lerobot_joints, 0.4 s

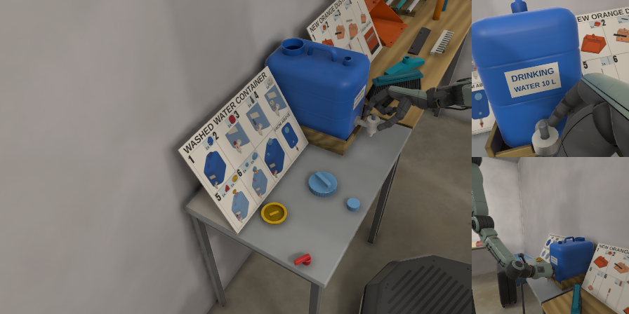R joints 47 5 52 76 -65 -64, 491 -95 92, 27 70 -66, 96 -20 18, 30, tips 19 22 148, 20 90 150, 8 53 89, -14 48 79. Torso joints 834. Camera -21 787 935, 59 -38 -71, -62 -77 -10
{"j1.pos": 46.5, "j2.pos": 4.7, "j3.pos": 51.9, "j4.pos": 75.6, "j5.pos": -64.9, "j6.pos": -63.5, "grip.pos": 26, "thumb_x.pos": 19.5, "thumb_y.pos": 22.4, "thumb_z.pos": 148.4, "index_x.pos": 19.8, "index_y.pos": 89.6, "index_z.pos": 150.0, "middle_x.pos": 8.2, "middle_y.pos": 52.5, "middle_z.pos": 89.3, "ring_x.pos": -13.7, "ring_y.pos": 48.4, "ring_z.pos": 79.5, "t1.pos": 833.8}

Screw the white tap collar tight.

{"j1.pos": 41.5, "j2.pos": 11.1, "j3.pos": 52.6, "j4.pos": 59.6, "j5.pos": -74.2, "j6.pos": -71.6, "grip.pos": 24, "thumb_x.pos": 19.4, "thumb_y.pos": 24.4, "thumb_z.pos": 148.4, "index_x.pos": 19.8, "index_y.pos": 87.5, "index_z.pos": 150.0, "middle_x.pos": 8.1, "middle_y.pos": 52.6, "middle_z.pos": 89.5, "ring_x.pos": -13.7, "ring_y.pos": 48.6, "ring_z.pos": 79.3, "t1.pos": 833.8}
